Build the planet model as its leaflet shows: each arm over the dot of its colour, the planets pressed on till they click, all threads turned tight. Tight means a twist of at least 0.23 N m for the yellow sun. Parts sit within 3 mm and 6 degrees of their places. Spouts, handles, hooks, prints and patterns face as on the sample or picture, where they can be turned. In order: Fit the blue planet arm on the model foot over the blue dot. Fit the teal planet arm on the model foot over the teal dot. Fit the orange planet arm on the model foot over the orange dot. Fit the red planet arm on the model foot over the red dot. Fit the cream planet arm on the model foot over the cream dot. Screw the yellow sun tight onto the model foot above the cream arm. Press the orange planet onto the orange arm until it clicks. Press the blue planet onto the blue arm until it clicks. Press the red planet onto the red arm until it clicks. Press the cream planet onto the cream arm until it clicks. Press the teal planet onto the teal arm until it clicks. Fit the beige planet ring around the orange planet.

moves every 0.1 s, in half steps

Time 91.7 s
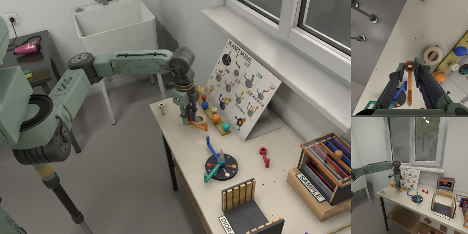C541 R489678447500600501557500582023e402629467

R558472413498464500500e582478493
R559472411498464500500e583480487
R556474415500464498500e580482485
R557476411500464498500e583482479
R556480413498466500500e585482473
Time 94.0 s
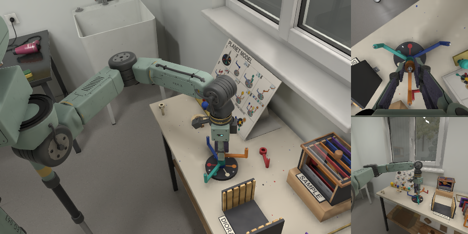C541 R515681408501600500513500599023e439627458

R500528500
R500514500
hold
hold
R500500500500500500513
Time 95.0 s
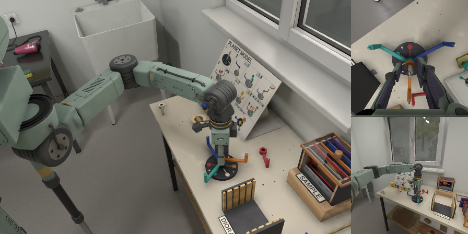C541 R515683408500600500513500599036e439628458

R504454501500496500500
R511452505500486500500e507466496
R526460511500466500500
R539472516500448500500
R549486518500438500500
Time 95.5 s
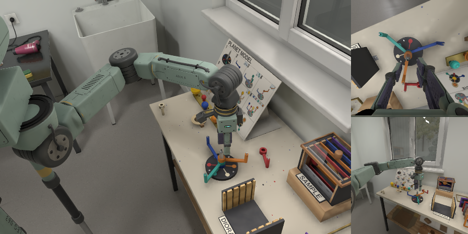C541 R520672410501600500490500600036e442622456

R552492521500434500500e529488482
R551496521500434500500
R552498521500432500500
R551504521500434500500
R551506521500434500500e532496477
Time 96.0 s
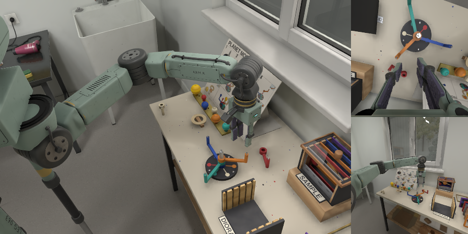C541 R533671415500600499435500576036e451621450

R551506521502434499500e530494477
R552508521502434499500e531498475
R549514518500434498500e531502475
R547520518500436498500
R543528517500438498500
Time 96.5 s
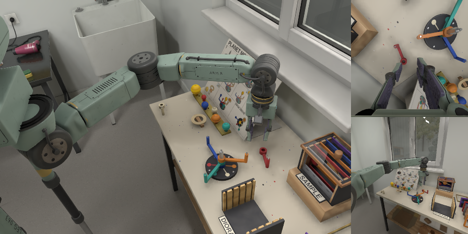C541 R547675420500600500403500525036e460621443

R535536515500446500500
R520538509500466500500
R509534504500484498500
R504520501
R500508500
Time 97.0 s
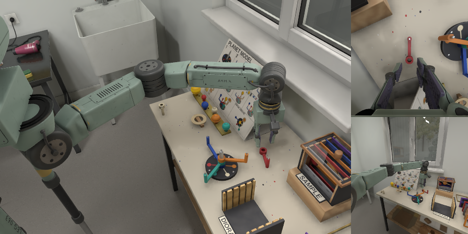C541 R552683422500600500400500497036e463626440

hold
hold
hold
R502512500
R502526500e502508499
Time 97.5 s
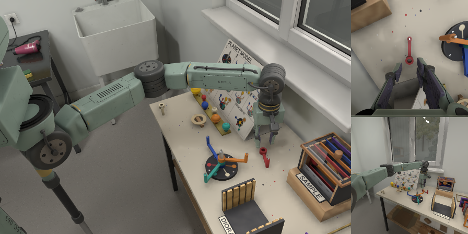C541 R552685422500600500400500497036e463626440

R502544499e505512497
R502550499502500500500
R500542500
R500526500500500500481
R500514502
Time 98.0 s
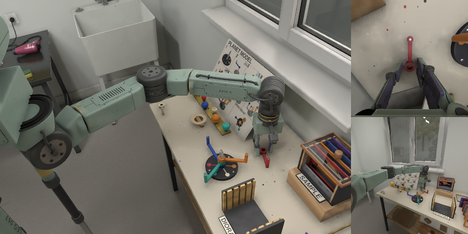C541 R552695422500600500400500497032e464630439

R500506500
R500502500
hold
hold
R500486500
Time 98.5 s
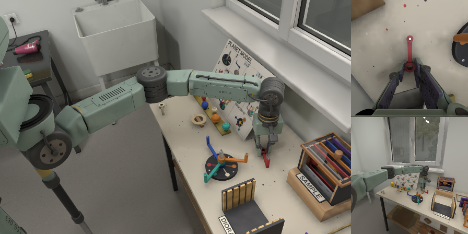C541 R552695422500600500400500497023e464631439

R500468500500504500492
R496444499500522500500
R493428496500540500500
R489426495500552500500e494458507
R483430492500560500500e489462510
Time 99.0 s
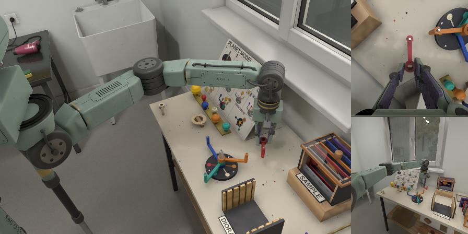C541 R550679421500600500404500527023e462624441

R473436491500564502500e482466514
R466444488500562502500e482474516
R461452484500560502500e472474520
R453462480500560500500
R446470478500560500500
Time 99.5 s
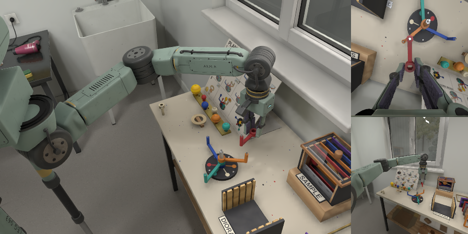C541 R540666417501600501434500575023e456617446

R440478477500562502500
R436488474500564502500
R436494474500562502500e463500526
R434500474500562502500e461500525
R436506474500562502500
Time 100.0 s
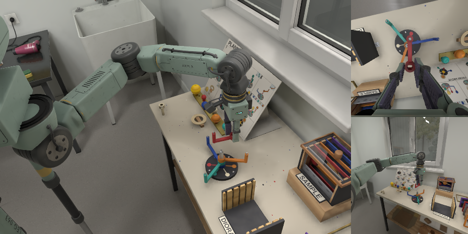C541 R523663411501600501486499599023e445616454

R444518478500554502500
R455528483500542502500
R472532489500526502500
R487532495500512502500
R497520497
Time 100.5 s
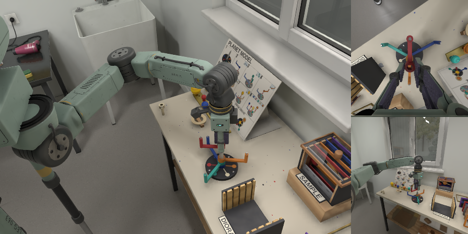C541 R514670408500600501514499599023e440622457

hold
hold
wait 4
R500508500498502500500
R500518502
R500524502e498508501
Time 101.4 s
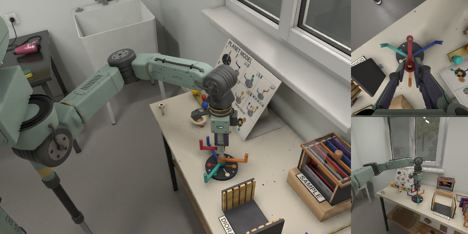C541 R515672408500600500514500599023e440624457

R500526500e498506501
R500530500e500510500
R500536500
R500530500
R500520500
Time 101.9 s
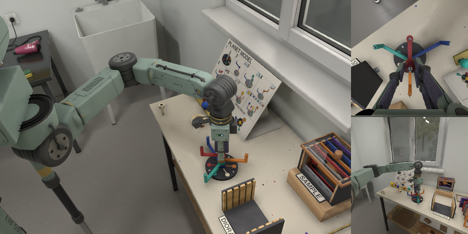C541 R515680408500600500514500599023e439627458

R500510502
hold
hold
R500500500500500500513
R500498500
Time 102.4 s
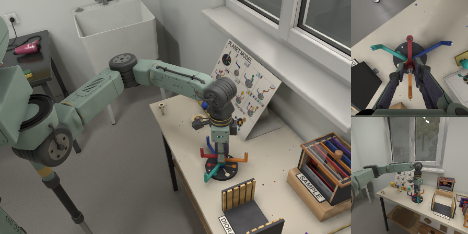C541 R515681408501600500514500599024e439628458

R500496500
R500492500
R500480500
R498466501500502500500
R491450512500506500500
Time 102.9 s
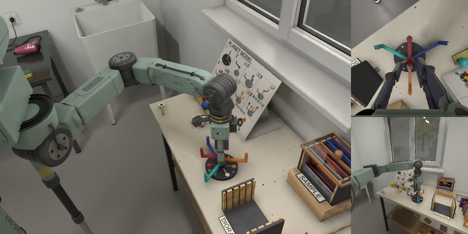C541 R514677408501600500515500599036e439626458

R483444527500510502500e479470509
R470450546500518502500e461474517
R458466562500526500500e443486523
R447484575500534500500e421492528
R442496587500538500500e407478527
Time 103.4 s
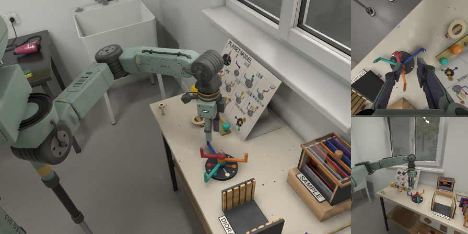C541 R505667421500600499534500594036e426621463

R441504591502540500500e406482522
R439508588502538500500e411500517
R439516588500538502500e417514513
R442516587500540502500
R442516587502540500500
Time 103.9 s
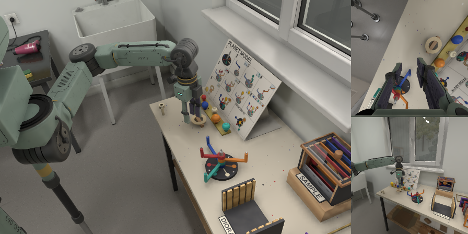C541 R490669445500600499565500576036e403621467

R439514588502538500500
R439516588502538500500e429514497
R439516590502540500500e434508494
R441516589502540500500e440510494
R442516585500540502500e449510492
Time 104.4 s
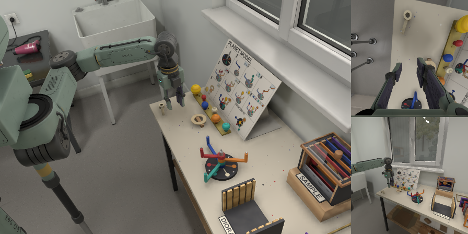C541 R474673468501600500587499549036e384626467

R439518590500540502500e451508490
R442520587502538500500e455506491
R442524585502532500500
R449528574502522500500
R467528550502512500500
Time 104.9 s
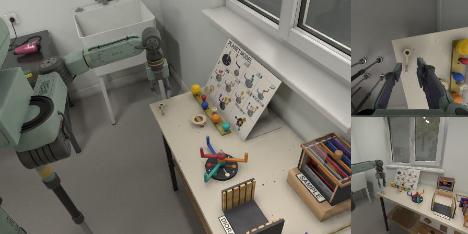C541 R459679491500600500598500521036e373629464

R487528521
R497518505
hold
R500498500
hold
hold
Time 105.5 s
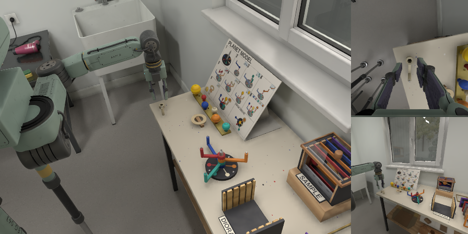C541 R457683494500600501598500519036e372631464

hold
hold
R500514500
R500528500498500500500
R500542498
R500550498
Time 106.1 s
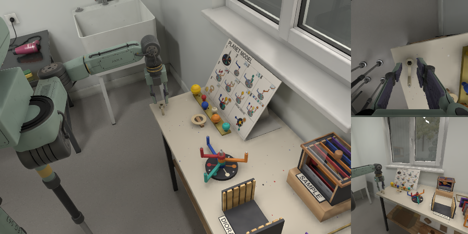C541 R457689494500600500598500519036e372634463

R500544500
R500528500500500500481
R500512500
R500506500
hold
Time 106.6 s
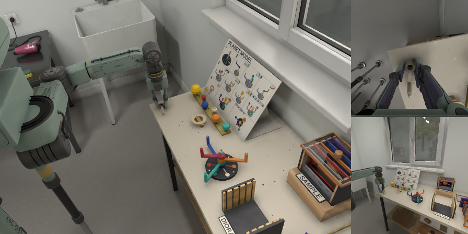C541 R457695494500600500598500519024e372638463

hold
R500486500
R503468497e498478501
R513452479500498498492e501474502
R526448459e511476505
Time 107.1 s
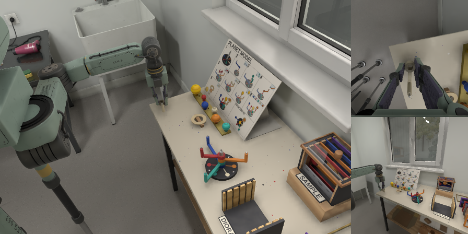C541 R459687491501600500598499520023e372634463

R544454437500496500500e526478511
R557460419500494502500e540480512
R561466410498494501500e551488512
R564470407498494500500e555486511
R562482406498494500500e559492510
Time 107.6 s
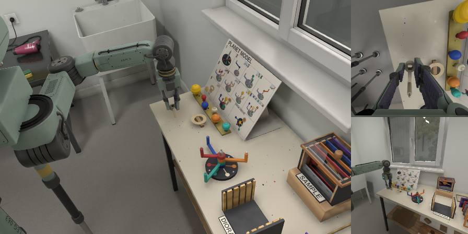C541 R476678466500600500597500525023e386629467

R566480405500492500500e566486510
R564482408500492500500e570486509
R565480405498494500500e577488504
R564480408498494500500e581488499
R564482408498494500500e583484496
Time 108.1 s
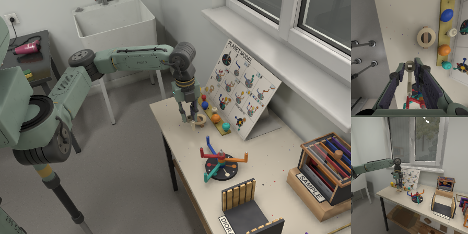C541 R491673444500600500595500530023e402626467

R565482405500492498500e589484491
R565482405500492498500e588484486
R564482407498494500500e589484481
R564486408498494500500e593484473
R563490410500494500500
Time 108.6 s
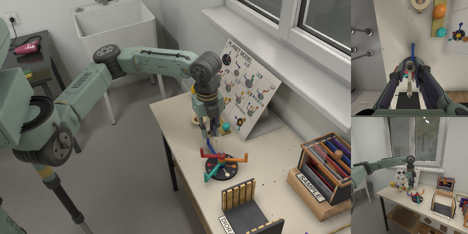C541 R507669419500600500593500536023e427621463

R555496417
R539506442499498498500
R522514468499498498500
R509512490
hold
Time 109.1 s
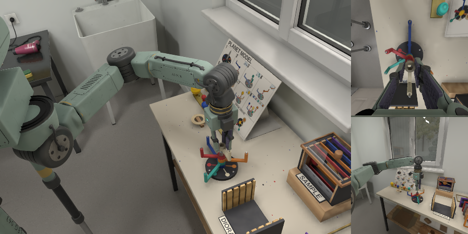C541 R515670408500600500592500538023e440622457

hold
hold
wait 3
R498508500
R496518499502498500500
R498524500e500502500
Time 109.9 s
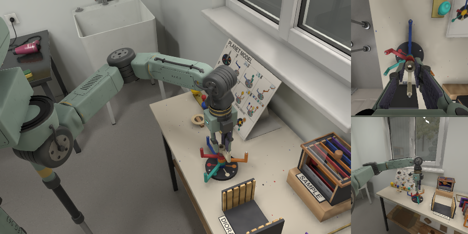C541 R514673408500600500592500539023e439623457

R500526500
R500524502
R500522502
hold
R500504500
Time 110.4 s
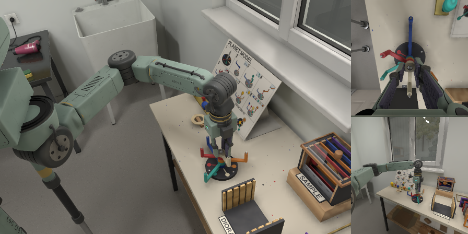C541 R514678408500600500592500539023e439625458

hold
hold
R500498500500500500513
hold
R500496500
R500494500
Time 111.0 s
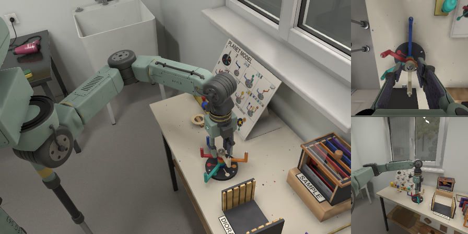C541 R514677408500600500592500539036e439625458

R500484502
R498476508500498500517
R494474534500494500500
R486478565500486500500e461488517
R482484590500472502500e447490522
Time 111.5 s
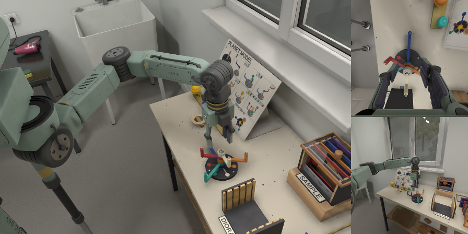C541 R512672417500600500589500546053e435622460

R478490606500458502500e441494523
R479496610500452500500e441500521
R479498610500452500500e444500517
R477500610500452500500e452496513
R477500612502450500500e452496511
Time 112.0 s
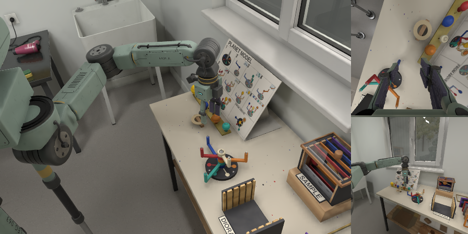C541 R507671447500600499561501579053e420622465

R479500610502452500500e465500508
R479500612500452500500e468502506
R478500614500450500500e476498504
R477500612502450500500e479498503
R479500610502452500500e487496501
